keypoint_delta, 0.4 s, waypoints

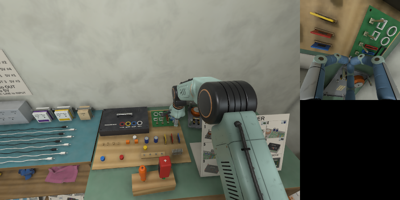R 153 677 586, 2 99 15, 11 -15 98, 4, tips 0 -12 132, 7 6 132, -6 5 132. Base. Camera 762, 0 66 75, 100 0 0

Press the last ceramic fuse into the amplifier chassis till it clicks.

R649500540502499506503500497t500504498i498497498m502496497 B500500500
